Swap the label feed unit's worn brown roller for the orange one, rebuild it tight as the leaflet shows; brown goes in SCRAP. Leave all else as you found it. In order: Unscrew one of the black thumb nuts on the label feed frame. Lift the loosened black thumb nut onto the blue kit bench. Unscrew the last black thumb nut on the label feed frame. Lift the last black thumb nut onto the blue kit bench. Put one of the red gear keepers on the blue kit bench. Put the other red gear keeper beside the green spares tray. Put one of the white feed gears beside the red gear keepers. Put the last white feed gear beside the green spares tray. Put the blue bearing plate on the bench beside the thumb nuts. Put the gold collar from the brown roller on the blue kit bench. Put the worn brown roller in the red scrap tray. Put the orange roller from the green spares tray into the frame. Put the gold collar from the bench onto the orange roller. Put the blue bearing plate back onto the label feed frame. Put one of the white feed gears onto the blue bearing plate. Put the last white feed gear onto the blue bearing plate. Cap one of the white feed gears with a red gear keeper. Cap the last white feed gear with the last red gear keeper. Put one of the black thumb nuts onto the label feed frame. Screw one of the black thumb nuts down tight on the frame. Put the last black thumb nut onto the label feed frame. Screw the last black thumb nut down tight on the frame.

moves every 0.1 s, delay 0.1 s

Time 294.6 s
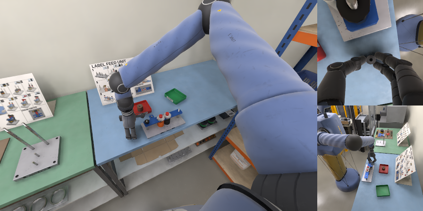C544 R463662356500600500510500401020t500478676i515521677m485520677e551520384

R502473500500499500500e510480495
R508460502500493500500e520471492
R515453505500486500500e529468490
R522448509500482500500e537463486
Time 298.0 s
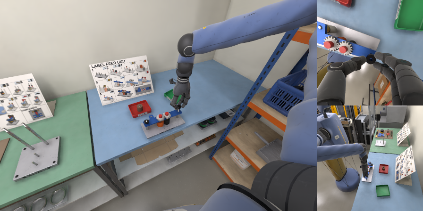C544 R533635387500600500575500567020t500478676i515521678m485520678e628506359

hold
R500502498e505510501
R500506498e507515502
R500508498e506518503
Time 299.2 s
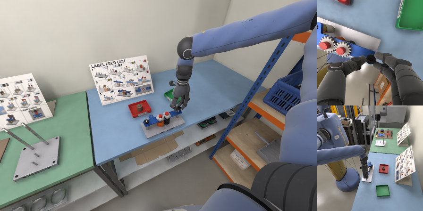C544 R533638387500600500575500567020t500478676i515521678m485520678e629512360

R499506498t500505498
Rt500504499i500495498
Ri500494498
Rt500505499m500496499
R499499499500503501500t500506498i500493498m500495498
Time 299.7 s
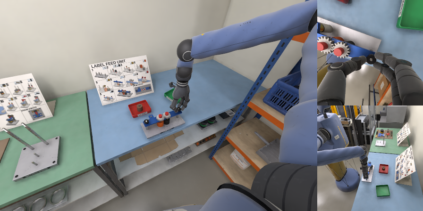C544 R533641387500600500575500567020t500478676i515521678m485520678e629514361

R498499499500520500500
R498499500500539500500e502506501
R497499501500548500500
R498498501500551500500
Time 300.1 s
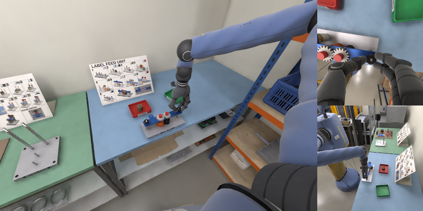C544 R533641387500600500590500544019t500479676i515521678m485520678e629515361

R499499501500551500500e503507500
R499499501500551500500
R499498500501550500500
R500499500501550500500e504506499
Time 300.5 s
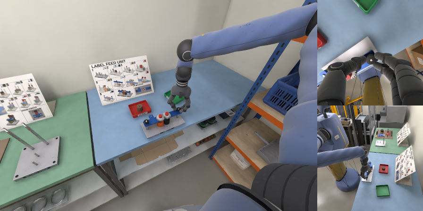C544 R533641388500600500596500473019t500479676i515521678m485520678e630517362

R500499500500551500500
R500498500500551500500
R500499500500550500500e503509500
R500499499500550500500
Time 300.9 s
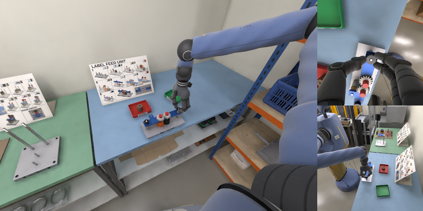C544 R533641388500600500553500415019t500479676i515521678m485520678e631520362

R501498499500550500500e503505499
R501499499500550500500
R501499498500550500500
R501498498500550500500e503506499
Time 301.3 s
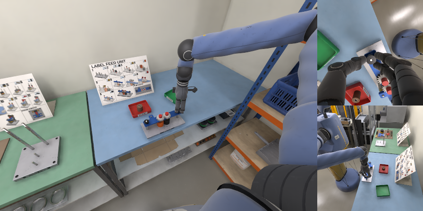C544 R533641388500600500483500401019t500479676i515521678m485519678e632522361

R500498498500550500500
R500498497500550500500
R500499497499550500500e504506499
R500499497499550500500
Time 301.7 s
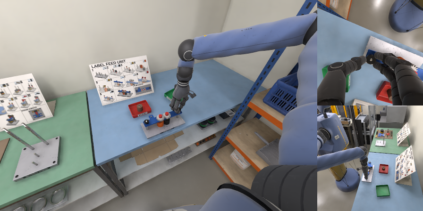C544 R534641388500600501422500437019t500478676i515520678m485519677e633524361

R500498497500550500500
R499499497500550500500e503505499
R499499496500549500500
R499498496500548500500
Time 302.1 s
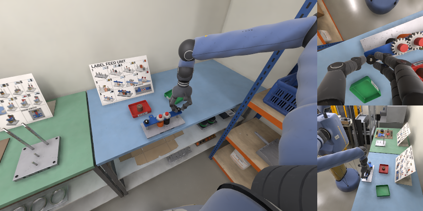C544 R534641388500600500400500505019t500478676i515520678m485519677e634526361

R498499497500548500500e502506500
R498499497499548500500
R498498497499539500500
R498499497500521500500
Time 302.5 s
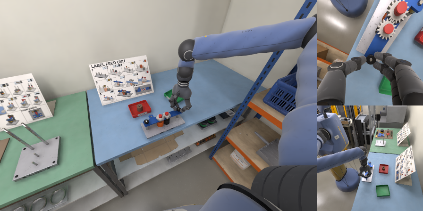C544 R534641387500600500427500569019t500478676i515520678m485519677e634527361

hold
hold
R498498498t500505498i500495498m500497499e500494499
R498498498500497500500t500502500i500498500m500499500e497487499
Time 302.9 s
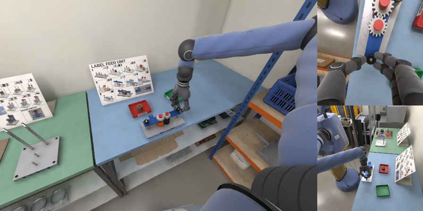C544 R534641387500600500441500581019t500478676i515520678m485519677e634528361

R498497498500485500500t500499500i500501500m500501500e496486499
R499497498500470500500t500498500i500502500m500502500
R499497499500462500500t500497500i500503500m500503500e499495499
R500498499500457500500t500496500i500505500m500503500
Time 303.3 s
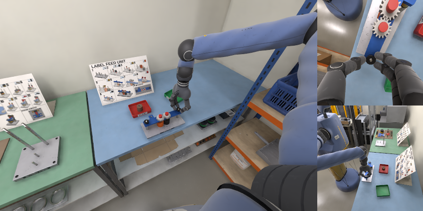C544 R534641387500600500426500567023t500476677i515521678m485521678e633523361

R500498500500454500500t500495500i500505500m500505500e502495498
R500499500500452500500
R499498501500451500500
R499498500500451500500e501497499
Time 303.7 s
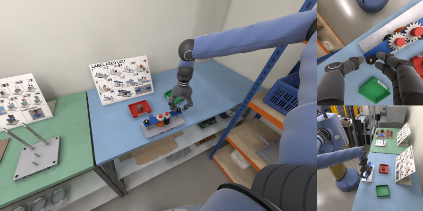C544 R534641387500600500400500509032t500472677i515526678m485526678e632521361

R499498500501451500500m500501500
R499498500501451500500e499495499
R499499499500451500500
R498499500500451500500e499496500
